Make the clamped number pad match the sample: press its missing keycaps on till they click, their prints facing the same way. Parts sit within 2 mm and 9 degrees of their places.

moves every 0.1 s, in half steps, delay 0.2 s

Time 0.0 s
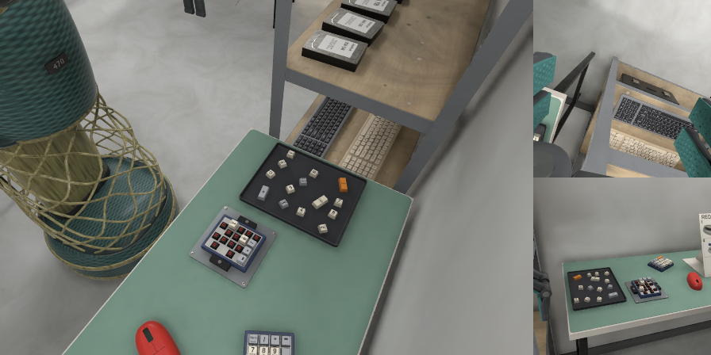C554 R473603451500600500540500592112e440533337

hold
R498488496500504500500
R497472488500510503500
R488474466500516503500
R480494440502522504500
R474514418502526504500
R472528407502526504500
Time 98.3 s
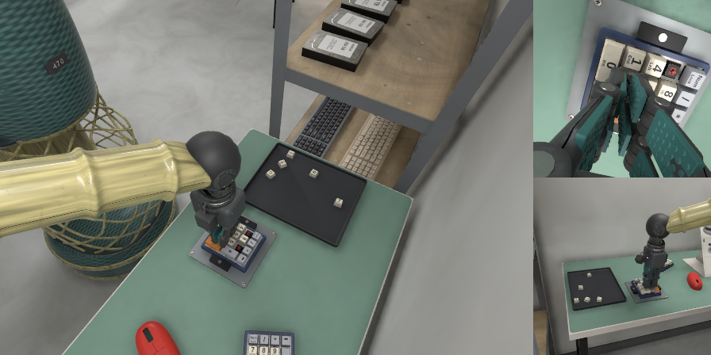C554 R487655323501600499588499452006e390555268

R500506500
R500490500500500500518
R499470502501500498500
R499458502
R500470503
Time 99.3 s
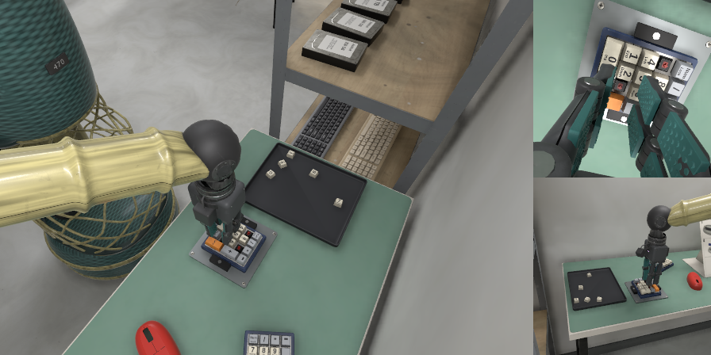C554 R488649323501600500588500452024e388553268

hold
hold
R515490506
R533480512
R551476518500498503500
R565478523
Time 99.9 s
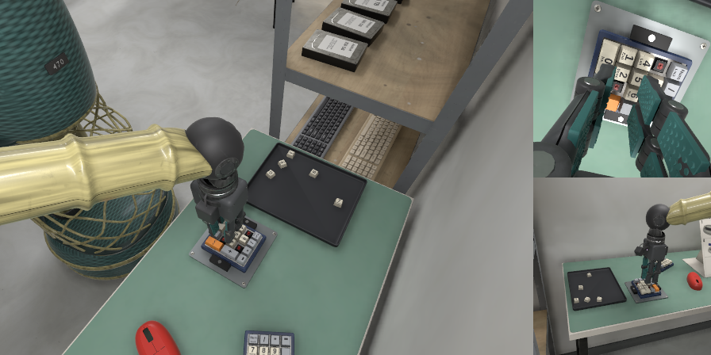C554 R490647324501600500588500452024e389552269

R580484530500498500500
R589492531
R592500531500498497500
R592508531500496497500
R592510531
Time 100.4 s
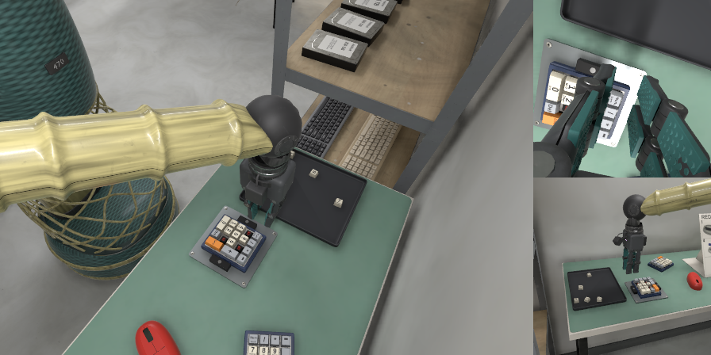C554 R510643331499600501589501454024e405552279

R592512534498498499500
R592516534
R589522531500498497500
R580528527500496497500
R568532523
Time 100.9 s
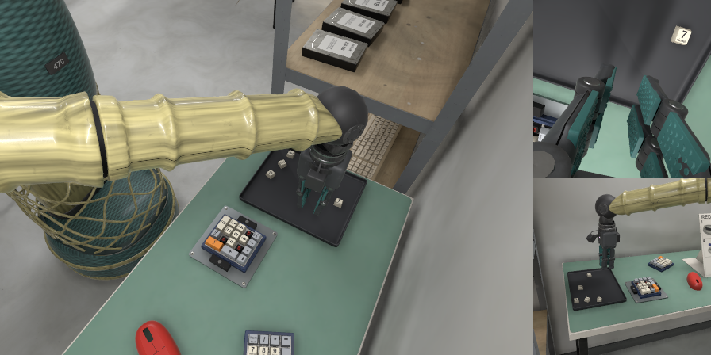C554 R536646340499600500590501456024e426558295

R550530517
R533526512
R516514505
hold
hold
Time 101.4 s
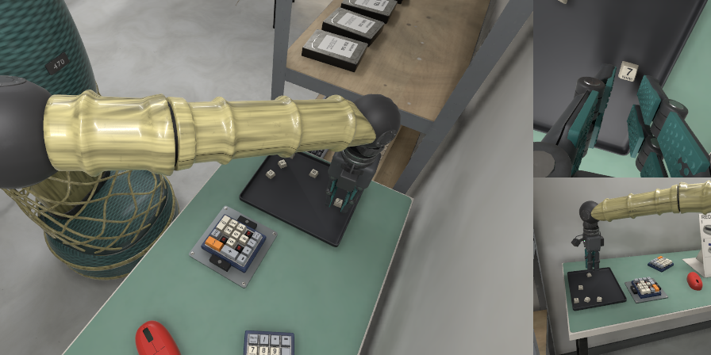C554 R550654345499600500590501457024e439568308

hold
R498512499500498500500
R500524497500496500500
R501526498
R500516500
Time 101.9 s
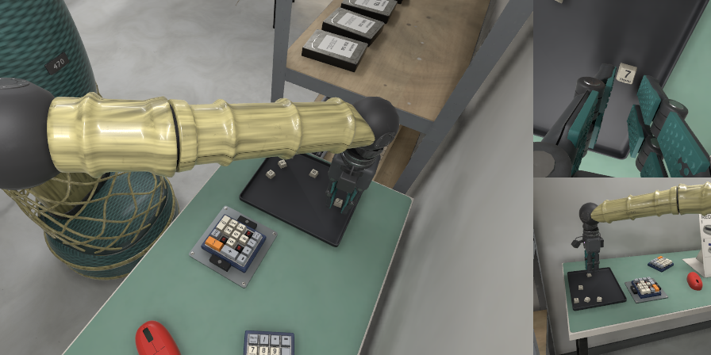C554 R550656344500600500591500458024e440569308

R499510502
R499506502
hold
R500502500
R500500500498500499476
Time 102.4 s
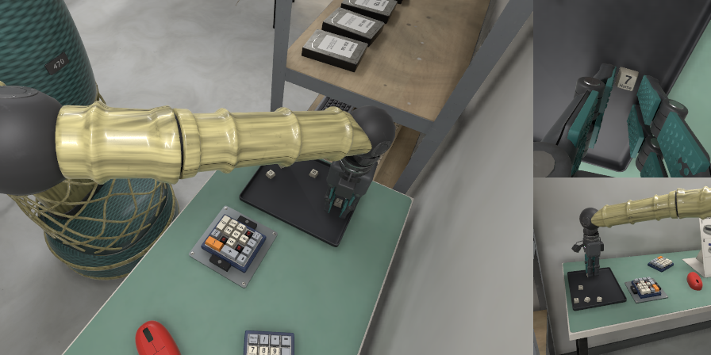C554 R550660344500600500591500459024e440571308

hold
hold
hold
R500496500
R500488500
R499476502
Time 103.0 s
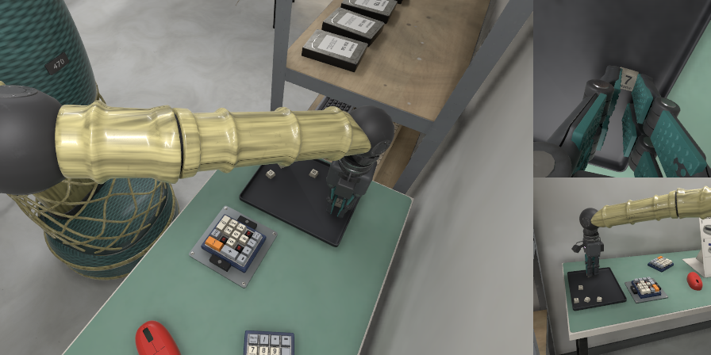C554 R550660344500600500591500459013e440571308

R499464502
R500466500
hold
R500498500
hold
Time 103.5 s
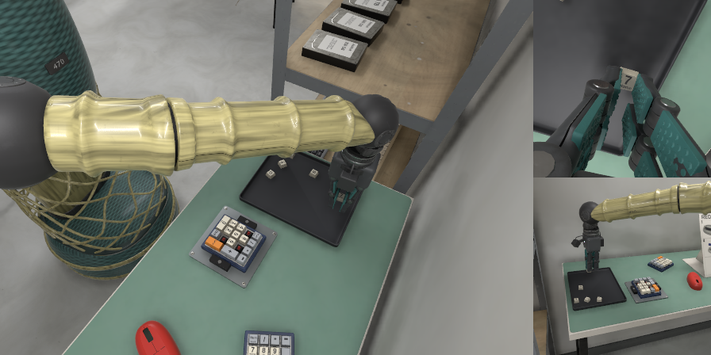C554 R550653344500600499591499459013e439568308

hold
R485486496502514501500
R472474491502532501500
R452466484500552500500
R436464482500566500500
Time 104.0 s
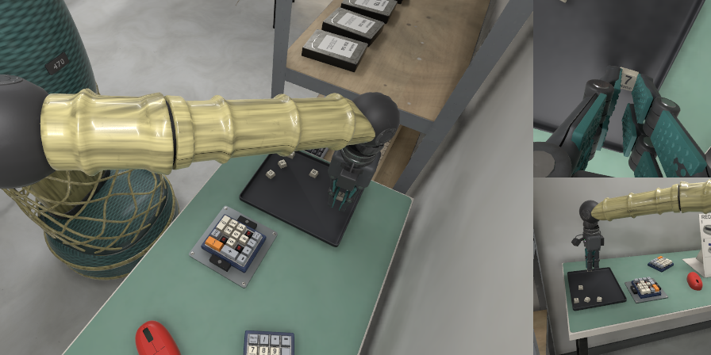C554 R549652344500600500589500455013e438567307

R421470476502572501500
R409476472502572501500
R404484471502572501500
R404490471500572503500
R404500471500572503500e430450463
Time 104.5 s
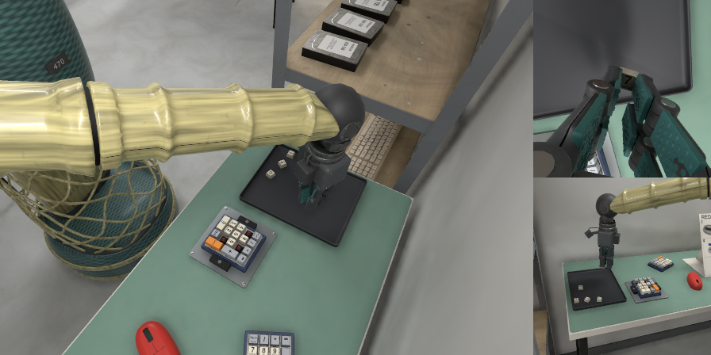C554 R531644338501600500548500412013e423553295

R407506471500572503500
R413514473500574503500
R425522477502570501500
R445528484500556500500
R466524489499540502500
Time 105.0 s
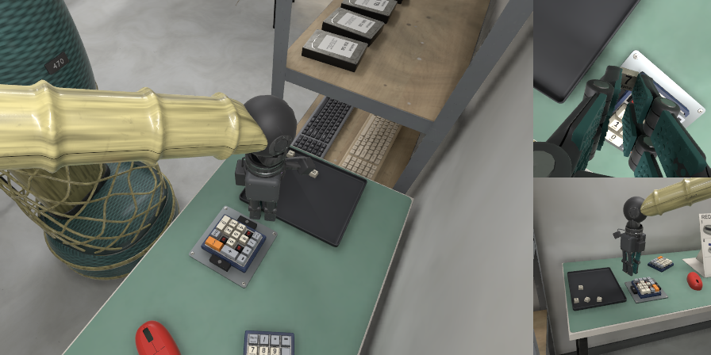C554 R505645330501600500480500402013e404540285

R485514496499522502500
R496504499
hold
hold
R502508501
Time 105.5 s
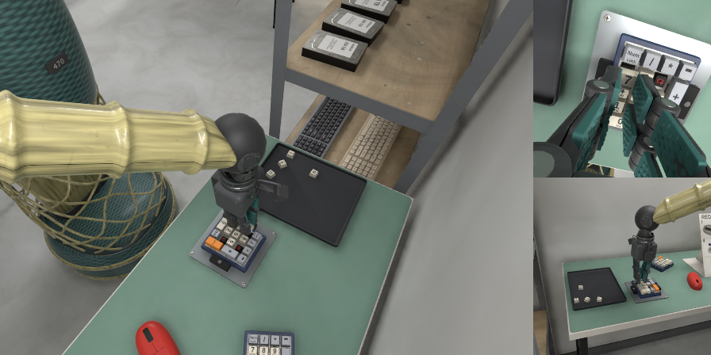C554 R497650328501600500450500413013e400537283

R502518501500500503500
R502520501
R502516501500500500500
R499512502
R499508502
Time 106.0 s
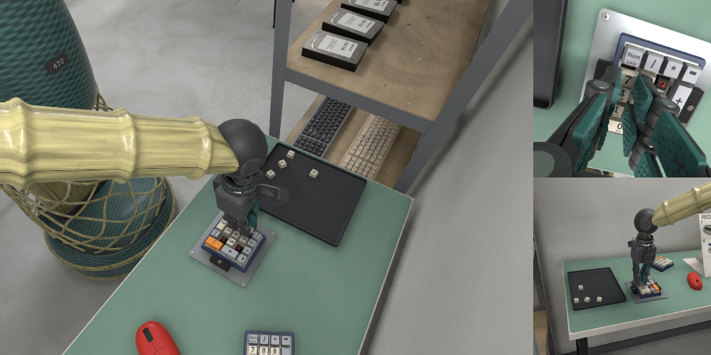C554 R497653328499600500450500413013e401539283

hold
R500500500500500500510
R500500500500500500508
hold
hold
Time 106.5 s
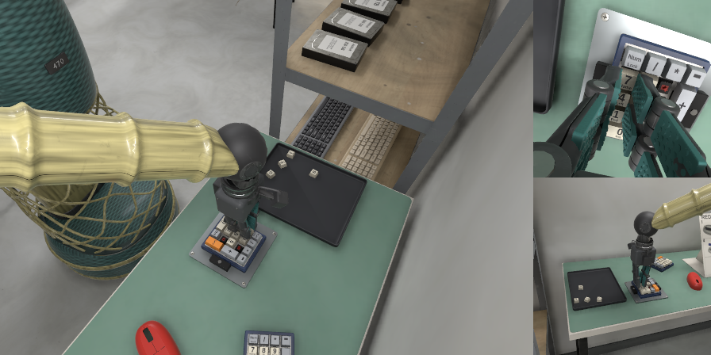C554 R497655328500600500450500413015e402539283

hold
R500494500
R500488500
R502488501502500501500
hold
R502498501
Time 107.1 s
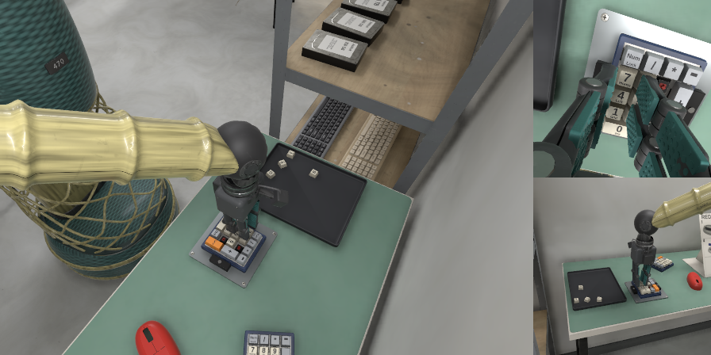C554 R497653328500600500450500413022e401539283

hold
R500498500499500502486
hold
hold
hold
